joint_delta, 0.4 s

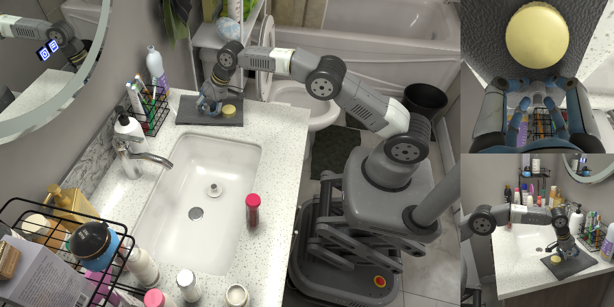R joints 10 56 41 8 61 -66, 622 -78 189, 39 5 -92, 54 79 28, 37, tips 0 -26 122, 25 0 122, 0 24 122, -25 0 122. Torso joints 89. Camera 322 644 898, 19 -60 -78, -97 -26 -3

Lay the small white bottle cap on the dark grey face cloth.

R500501495500504501506t500497500i502500500m500504501r497500501
